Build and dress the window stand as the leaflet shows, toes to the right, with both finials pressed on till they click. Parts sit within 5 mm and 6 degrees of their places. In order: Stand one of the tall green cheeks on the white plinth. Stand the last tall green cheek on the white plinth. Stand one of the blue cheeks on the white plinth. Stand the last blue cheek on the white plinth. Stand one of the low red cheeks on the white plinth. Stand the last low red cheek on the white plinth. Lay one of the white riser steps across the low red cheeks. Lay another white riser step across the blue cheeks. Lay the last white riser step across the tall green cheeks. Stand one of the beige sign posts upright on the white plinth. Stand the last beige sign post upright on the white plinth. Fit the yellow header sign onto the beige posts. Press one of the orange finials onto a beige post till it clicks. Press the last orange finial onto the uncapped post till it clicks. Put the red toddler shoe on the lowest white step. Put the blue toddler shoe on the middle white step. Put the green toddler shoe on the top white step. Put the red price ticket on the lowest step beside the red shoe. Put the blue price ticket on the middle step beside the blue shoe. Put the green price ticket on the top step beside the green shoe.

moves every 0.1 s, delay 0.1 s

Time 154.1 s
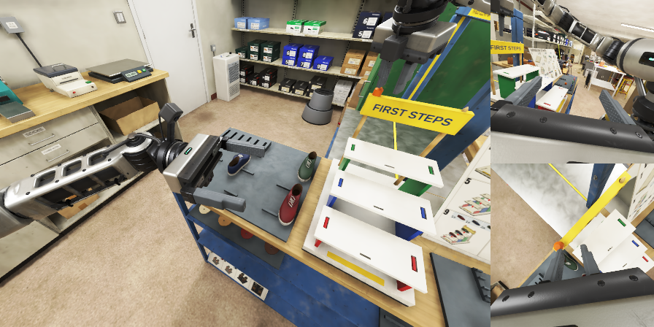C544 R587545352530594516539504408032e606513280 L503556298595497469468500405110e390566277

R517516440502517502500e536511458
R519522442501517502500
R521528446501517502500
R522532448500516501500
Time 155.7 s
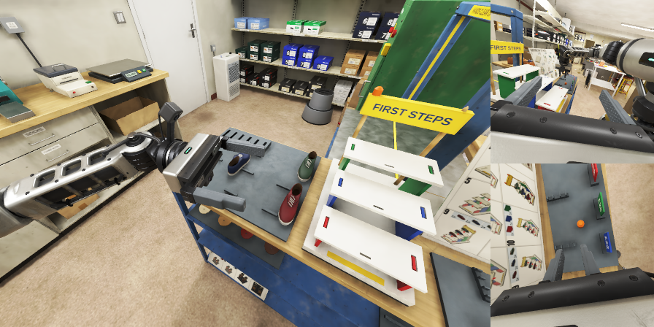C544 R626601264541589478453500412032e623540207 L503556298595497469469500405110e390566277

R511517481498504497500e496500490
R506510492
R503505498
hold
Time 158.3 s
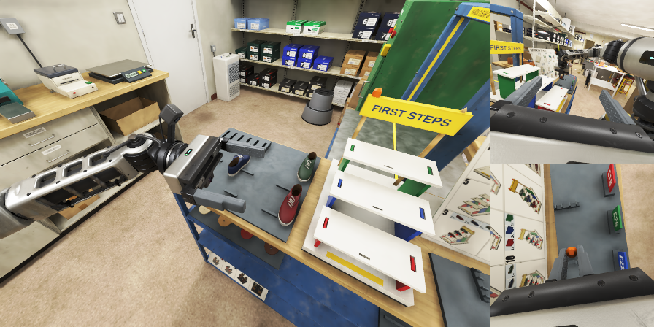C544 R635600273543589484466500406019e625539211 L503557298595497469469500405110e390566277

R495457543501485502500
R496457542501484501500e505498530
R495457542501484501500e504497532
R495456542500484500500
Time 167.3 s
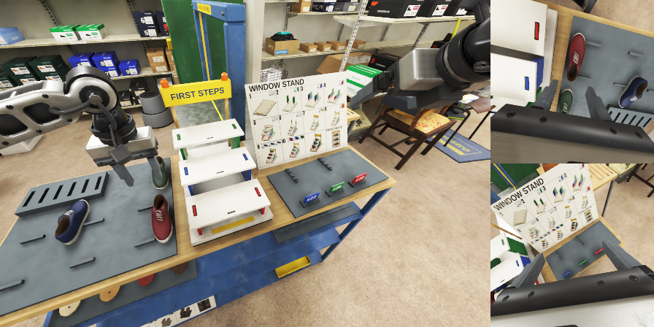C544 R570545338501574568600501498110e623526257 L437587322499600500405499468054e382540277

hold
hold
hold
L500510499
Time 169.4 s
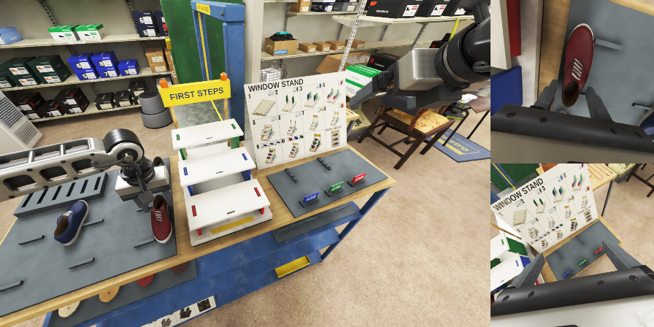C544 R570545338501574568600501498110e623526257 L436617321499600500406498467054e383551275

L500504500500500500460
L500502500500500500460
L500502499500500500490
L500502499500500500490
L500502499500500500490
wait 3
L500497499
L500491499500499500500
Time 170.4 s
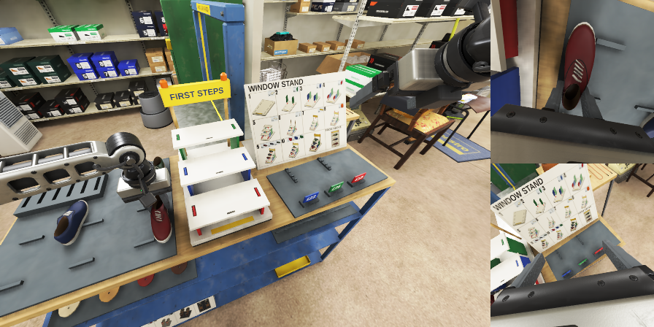C544 R570545338501574568600501498110e623526257 L436617321499600500406499467033e382551275

L503482497500494500500
L506475494500488500500
L510465490500479500500
L515458487500472499500
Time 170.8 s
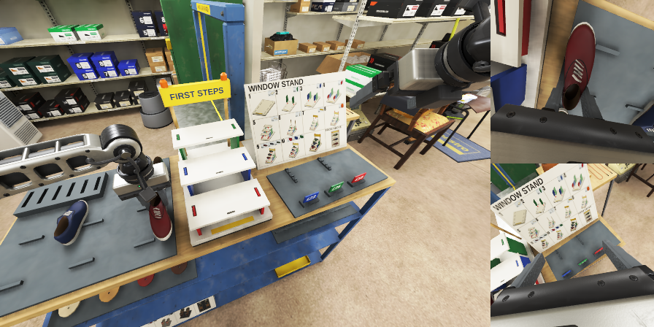C544 R570545338501574568600501498110e623526257 L438608319499600500411499454033e382548275

L522460487500467499500e506488511
L529468489500464500500e511490518
L535479492500463500500
L540489496500463499500
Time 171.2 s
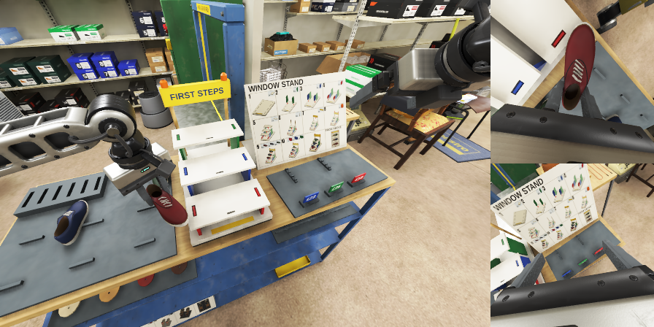C544 R570545338501574568600501498110e623526257 L449593314499600500445500416033e387544282

L543496501500463499500
L543501504500463499500
L541507508500463499500
L536510510500466499500
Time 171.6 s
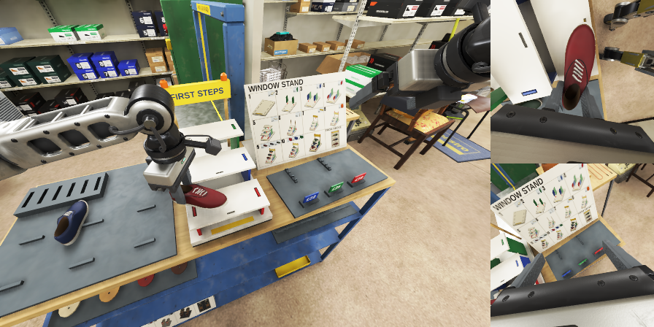C544 R570545338501574568600501498110e623526257 L467591315499600500498500400033e401547295

L527511509500474500500
L518510506501483500500
L509509503501492499500
L502508501
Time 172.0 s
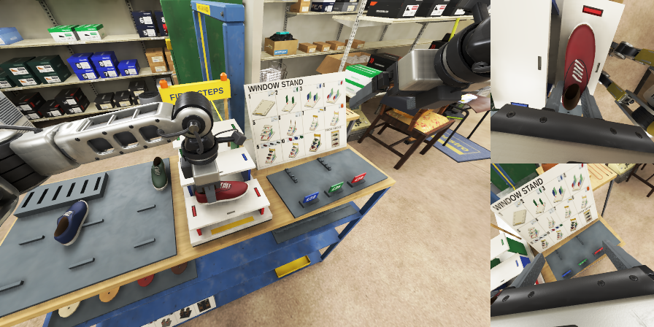C544 R570545338501574568600501498110e623526257 L478596318499600500532500405033e409550299

L500505500
L500501500500500500500
hold
hold
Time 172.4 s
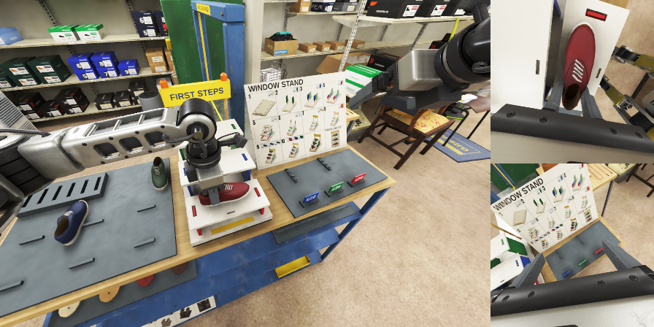C544 R570545338501574568600501498110e623526257 L478598318500600500533500406033e409551298

L500500500
hold
L500500500499500500500
L499501500
L499501500498500500500
L499502500
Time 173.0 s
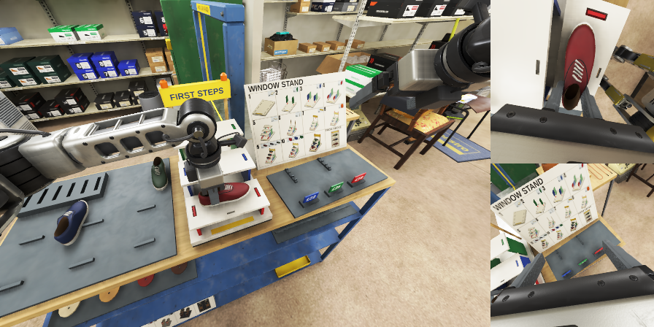C544 R570545338501574568600501498110e623526257 L478598318500600498533498406033e409551298

L499503500
L499505500
L500504500
hold
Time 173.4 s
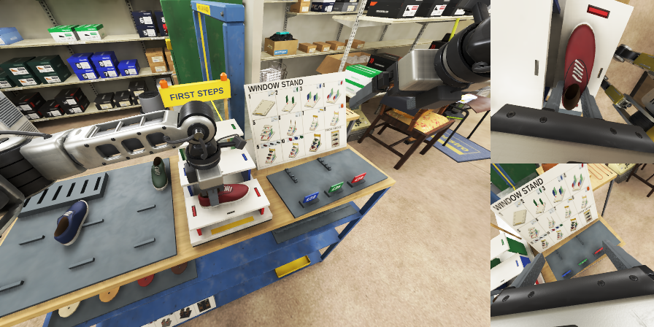C544 R570545338501574568600501498110e623526257 L478600318500600498533498406033e409552298

hold
L500500500
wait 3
L500500500500500500511
hold
hold
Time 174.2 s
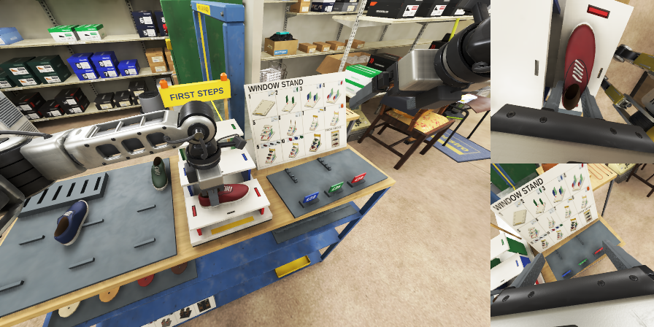C544 R570545338501574568600501498110e623526257 L478600318500600498533498406044e409552298

hold
L500499500
L500493500
L500486500
L499483500500499500500
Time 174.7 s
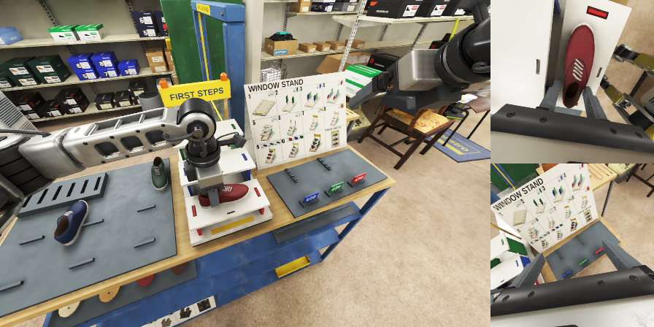C544 R570545338501574568600501498110e623526257 L478597318500600498533498406044e409550299

L496483500500498500511
L485488497500493500500
L474492494501487500500
L461495490502481501500
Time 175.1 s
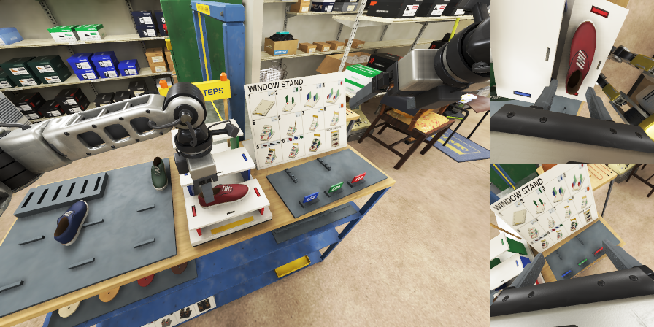C544 R570545338501574568600501498110e623526257 L471591317500600499543499410055e403548296

L452497487503477501500
L448497486504475501500
L446498487504474501500
L446501489504474500500
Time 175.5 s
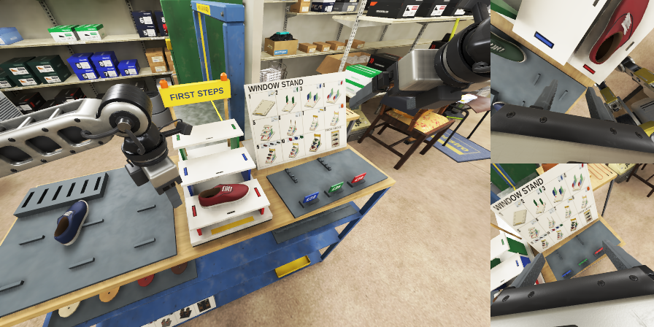C544 R570545338501574568600501498110e623526257 L449590311498600504573504432055e385546280

L446504491505475500500
L446506492506475500500
L446508493506475500500
L446507493506475499500
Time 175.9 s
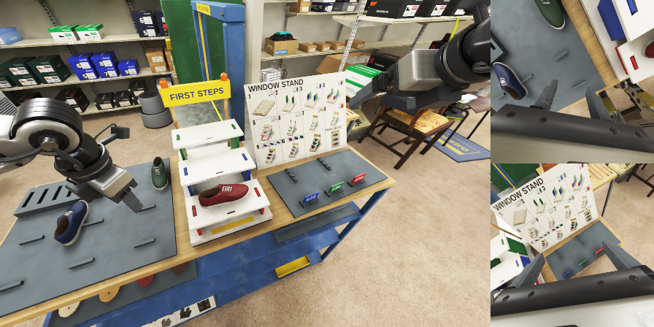C544 R570545338500574568600501498110e623526257 L425592308496599512594508466055e371541256

L446506492506475498500
L445506491507475498500
L445506491507475498500
L447505491506475497500
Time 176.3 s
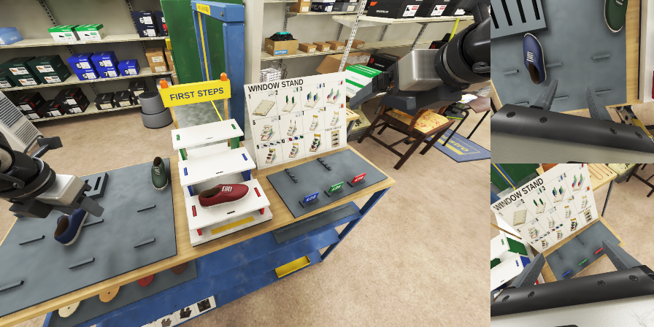C544 R570545338501574568600501498110e623526257 L401595304493598520600506505055e368531232

L452506491506477497500e504487465
L462506494505483497500
L473506497504488498500
L486507499
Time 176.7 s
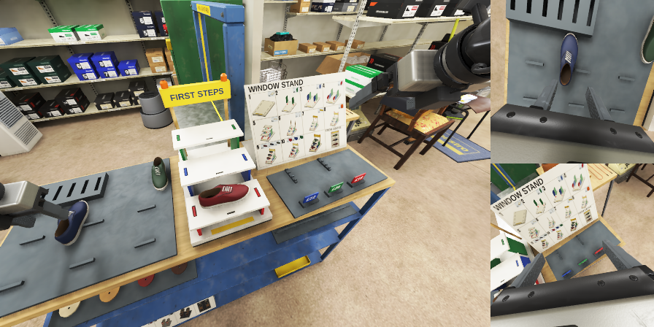C544 R570545338501574568600501498110e623526257 L383598302492596525595500532055e369527221

L496507501
L500504501500500500500
L500501500
L500500500
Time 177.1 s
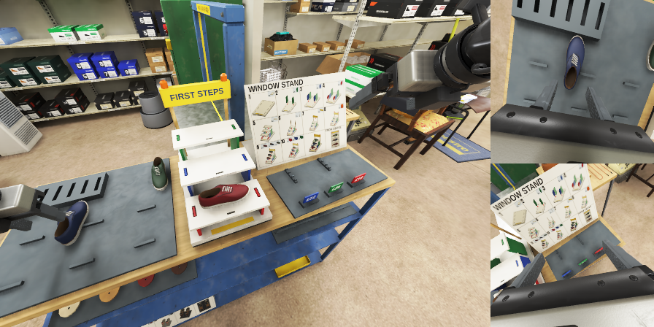C544 R570545338501574568600501498110e623526257 L382600302491596526594500533055e369527221

hold
L500501500
L499508502
L498517504
L497525506
L497530507
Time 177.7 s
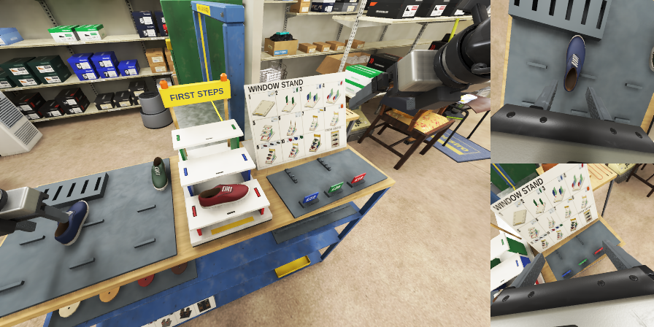C544 R570545338501574568600501498110e623526257 L382605303491596525594500533055e369529224

L497528507
L498522506
L499514504
L499508502500500500460
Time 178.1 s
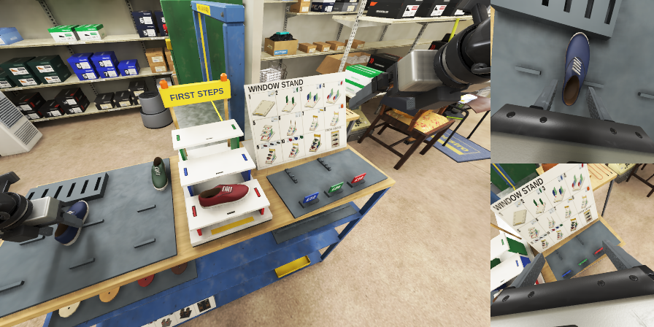C544 R570545338501574568600501498110e623526257 L381616306491596525594500533055e368531230

L500504501500500500460
L500502500500500500460
L501501500500500500467
hold
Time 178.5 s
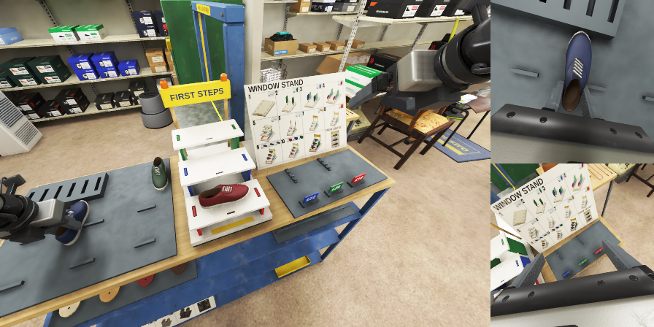C544 R570545338501574568600501498110e623526257 L380617306491596525594500533033e368532230

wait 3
L500496500
L501492500500501500500
L506487502499504500500
L514483504499508500500
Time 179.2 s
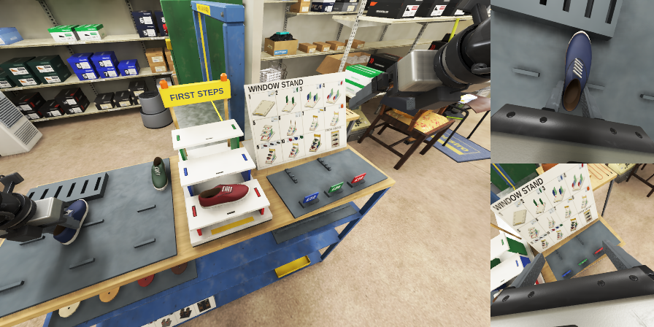C544 R570545338501574568600501498110e623526257 L381614307492597525595500531033e368531230

L525478507498515500500
L534473510496521500500
L541470512496525500500
L544470513497526499500
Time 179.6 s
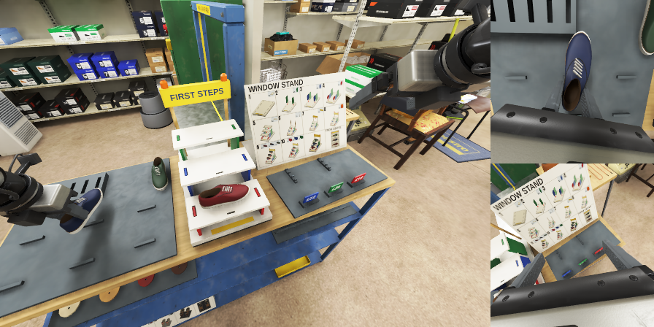C544 R570545338501574568600501498110e623526257 L396603310499598522600501501033e368533234

L546471513497526499500
L547472514497526498500
L549475515498526497500
L550477515499525496500
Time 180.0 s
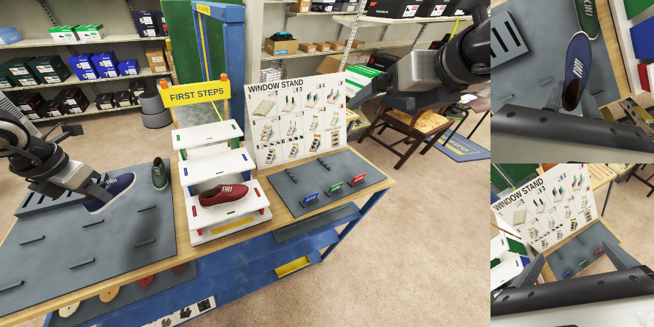C544 R570545338501574568600501498110e623526257 L417591316509598516592497462033e369538249

L551480517500524495500e513507544
L552483518500524495500e516505545
L552487521501524496500e521505547
L552491525502523497500
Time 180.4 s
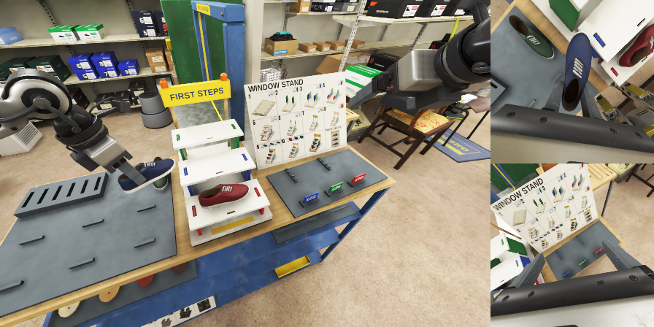C544 R570545338501574568600501498110e623526257 L439583324521597510572492431033e377541269

L551496528504522498500
L549500530505521500500
L545502530505519501500
L540504528505517501500
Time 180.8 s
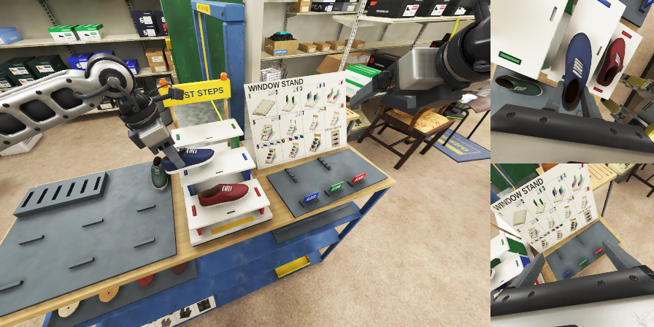C544 R570545338501574568600501498110e623526257 L461582337524597508545496411033e393543289

L528506521504512501500
L517507513503507500500
L507507507502503500500
L502507502
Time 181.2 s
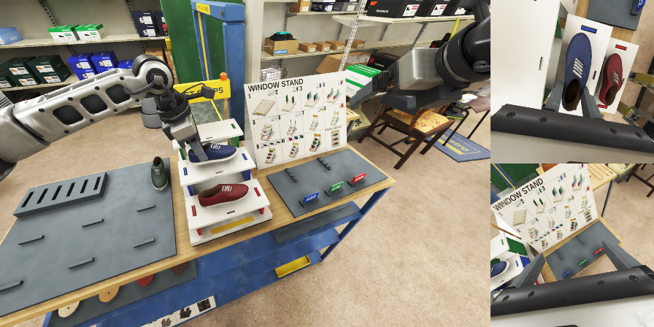C544 R570545338501574568600501498110e623526257 L470585343524597509533500406033e401544295

L500505500
hold
L499500500
hold
hold
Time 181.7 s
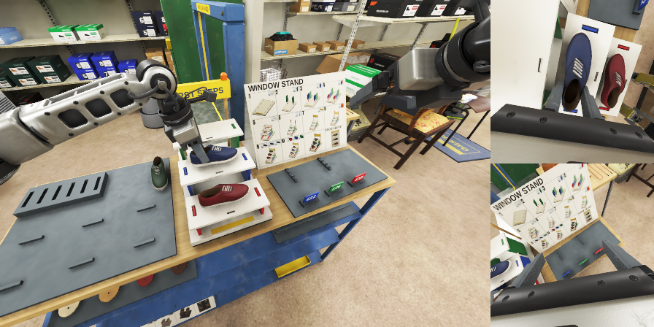C544 R570545338501574568600501498110e623526257 L470586343524597509534500406033e401545295

hold
hold
L499499500
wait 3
L500501500500501499500
L499501500500501498500
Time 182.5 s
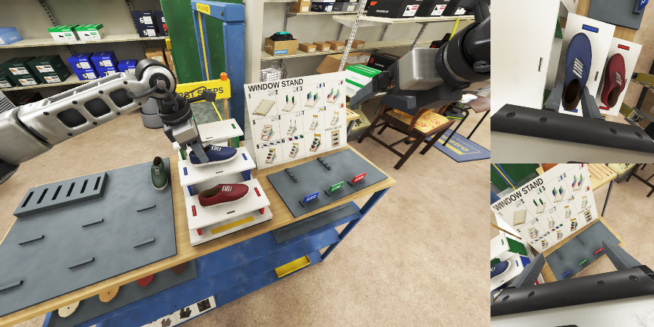C544 R570545338501574568600501498110e623526257 L470586343524597509533500406033e400545295

L498501501
L498501501500500498500
L499503500
L500504500
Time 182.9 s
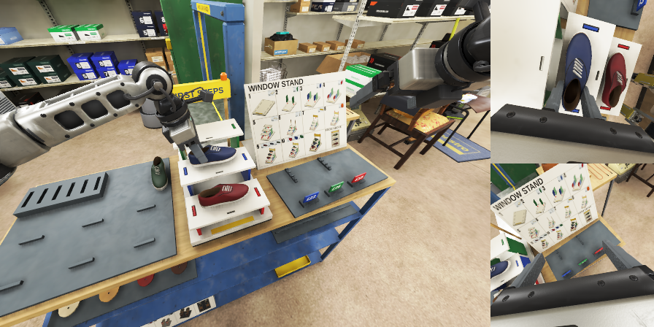C544 R570545338501574568600501498110e623526257 L469587343527596508533499406033e399546294

L500505500
hold
hold
hold
L500501500500501500511
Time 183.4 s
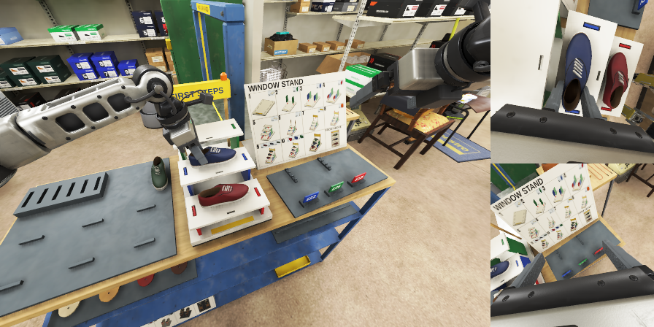C544 R570545338501574568600501498110e623526257 L469588343527596508533499405033e399546294

hold
L501501500
hold
L500498499
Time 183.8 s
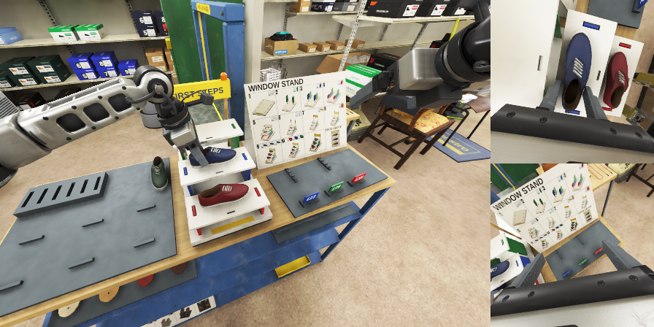C544 R570545338501574568600501498110e623526257 L469588343527596508532499405044e400546294

L497490499
L495483499
L494481498500499500500
L491481500499496500511
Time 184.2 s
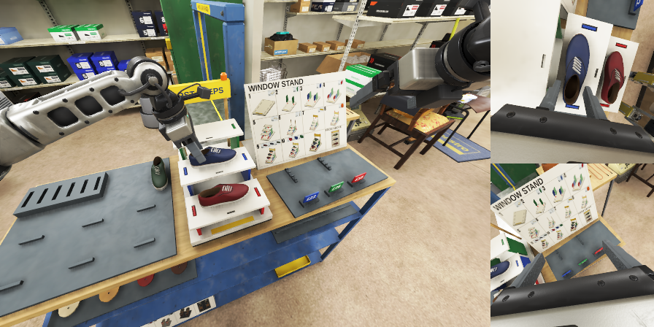C544 R570545338501574568600501498110e623526257 L468582343527596509532499405044e398544293

L484483503497490500500
L476484506494482501500
L467484509492475502500
L462484512491469503500
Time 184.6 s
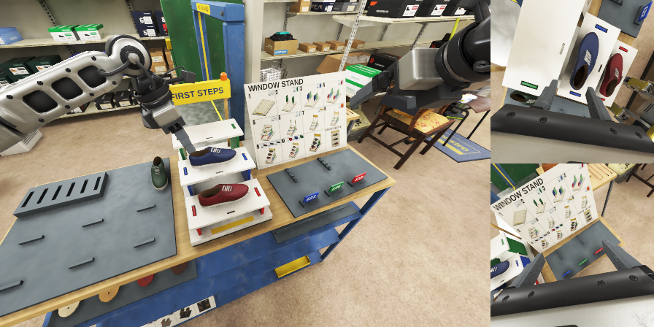C544 R570545338501574568600501498110e623526257 L457575345523597507556493417055e396540292

L460488515491467504500
L460495517491466505500
L460504518492466506500
L462511519493466506500
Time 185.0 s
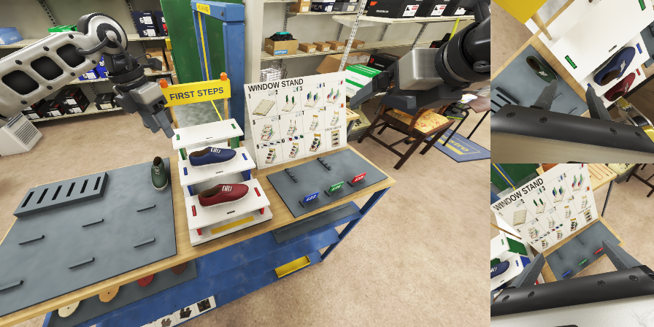C544 R570545338501574568600501498110e623526257 L440572353513599504590489457055e395536292

L465521519494467506500
L469531518495468506500
L474540517497469506500
L479543515498473505500
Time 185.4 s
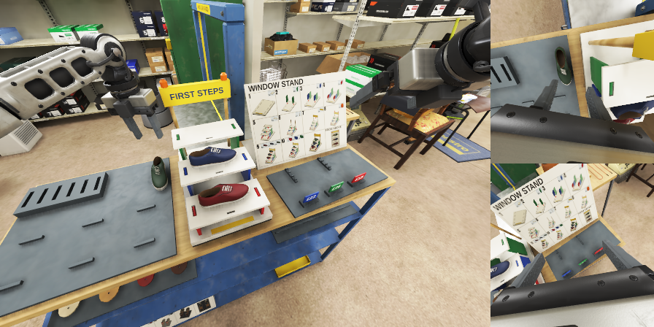C544 R570545338501574568600501498110e623526257 L426585361504600500600496506055e399539294

L484538511499479504500
L490530508499486503500
L495519504500493501500
L499511501
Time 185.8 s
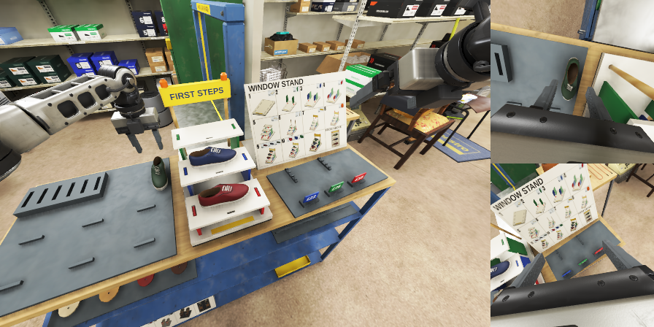C544 R570545338501574568600501498110e623526257 L421598364500600498596500529055e402544296

hold
hold
hold
hold
L500508500
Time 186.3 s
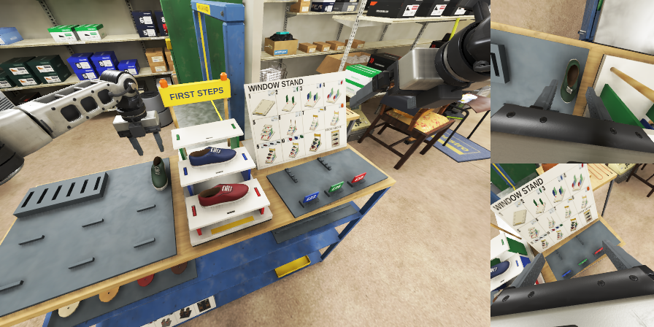C544 R570545338501574568600501498110e623526257 L421599364500600499596500529055e402544295

L500518500500499500500
L500527499
L500531499500499500500
L500529499
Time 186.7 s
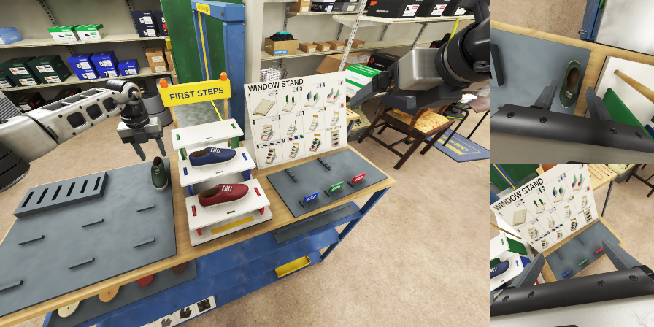C544 R570545338501574568600501498110e623526257 L421608364500600498595500530055e403549295

L500523500
L500515500
L500509500500500500460
L500504500500500500460
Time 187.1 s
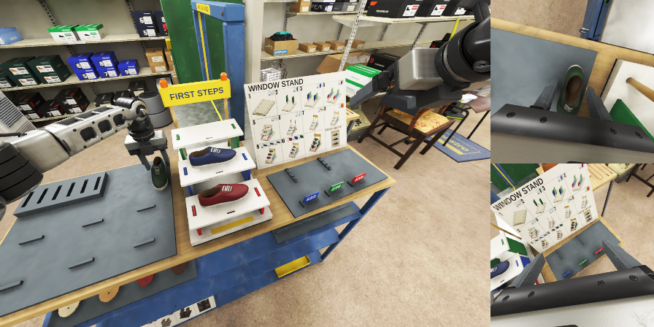C544 R570545338501574568600501498110e623526257 L421617364500600498595500531054e404552295

L500501500500500500461
L500501500
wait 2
L500497500
L500491500
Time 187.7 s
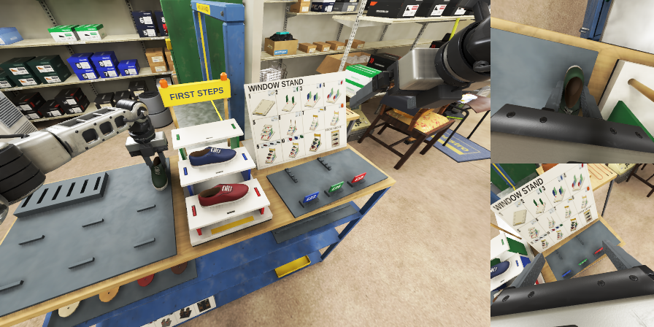C544 R570545338501574568600501498110e623526257 L421617364500600498595500531033e404552295

L500483497501497500500
L501477493500494500500
L502466487500490500500
L504455483500486500500
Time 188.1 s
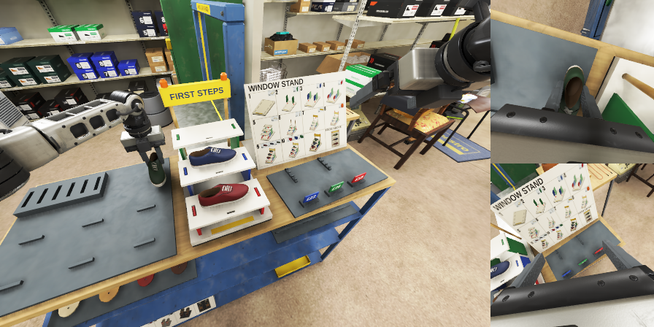C544 R570545338501574568600501498110e623526257 L421607361500600499592500539033e399548293

L505449480499482500500
L508448479499479500500e486478491
L514450481499475500500
L520453485499472500500
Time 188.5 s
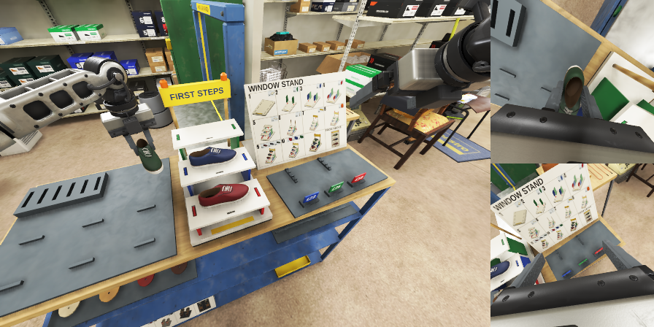C544 R570545338501574568600501498110e623526257 L425585352500600499575500566033e393540289

L527460491500470500500
Re500500500 L533468498500468500500e514483512
L535478506500467500500e522482518
L536486513500466500500e526487518
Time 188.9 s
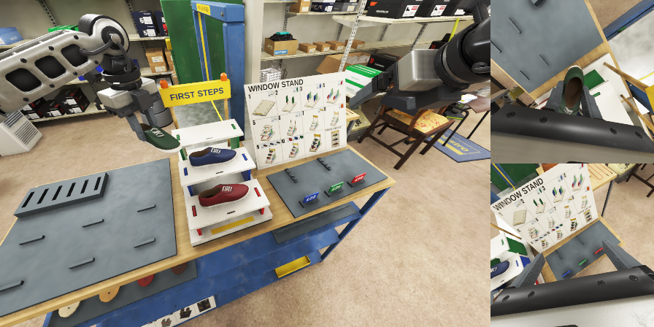C544 R570545338501574568600501498110e623526257 L438570351500600500536500593033e398533294

L537496521500466500500
L536502527500467500500
L533506528500470500500
L529508526501474500500
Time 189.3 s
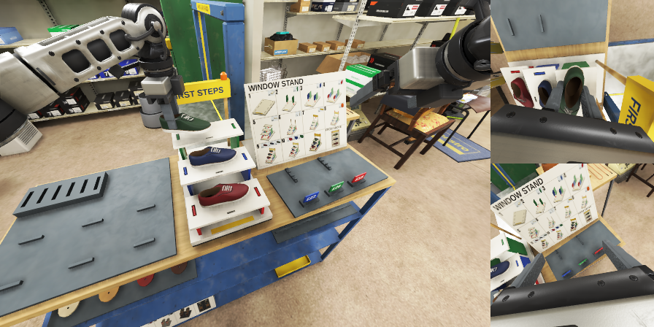C544 R570545338501574568600501498110e623526257 L454570361500600499487501599033e415530303

L521509520501481500500
L513509513501488500500
L506508507501494499500
L501507502
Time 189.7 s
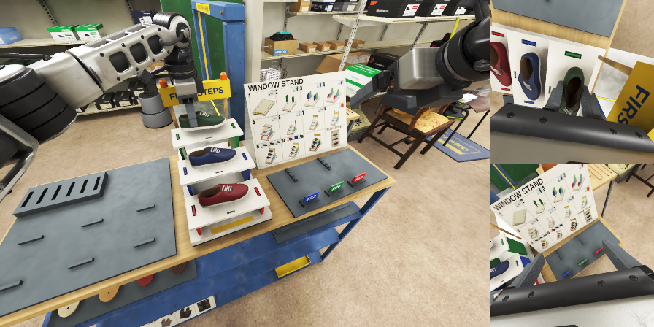C544 R570545338501574568600501498110e623526257 L461574368500600500467500594033e425531306

L500504500
hold
hold
L500501500
L500502500501500500500
